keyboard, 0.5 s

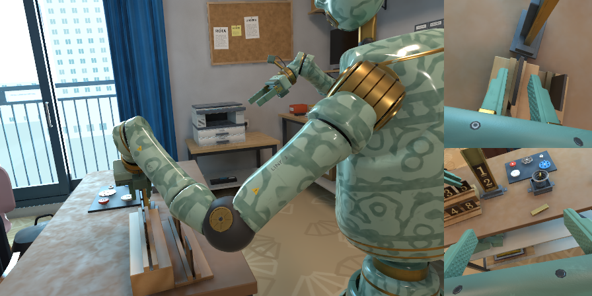R 114 79 1066, -83 54 -13, -15 1 99, 110. L -234 277 752, -18 82 54, 95 0 31, 27. Base. Camera 394, -1 22 98, 100 7 0

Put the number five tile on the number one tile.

L> a1 f3 x27
